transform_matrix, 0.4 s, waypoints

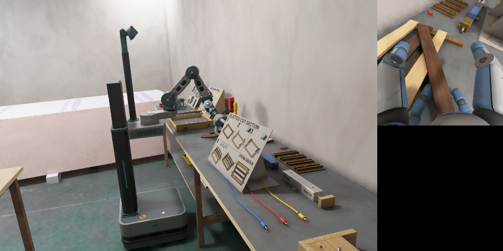R 576 -298 57, 32 -72 -62, -90 -3 -44, 127, tips 0 -93 157, 93 0 158, 0 52 155, -33 0 154. Base. Camera -42 -2009 597, 19 95 -25, 98 -21 -7
matrix: -0.297 -0.899 0.322 0.576 -0.696 -0.027 -0.718 -0.298 0.654 -0.437 -0.618 0.057; gripper: 0.127; thumb: 0.000 -0.093 0.157; index: 0.093 0.000 0.158; middle: 0.000 0.052 0.155; ring: -0.033 0.000 0.154
base: 0.000 0.000 0.000

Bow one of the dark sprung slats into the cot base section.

matrix: -0.303 -0.895 0.327 0.576 -0.696 -0.026 -0.718 -0.299 0.651 -0.445 -0.615 0.066; gripper: 0.126; ring: -0.043 0.000 0.150
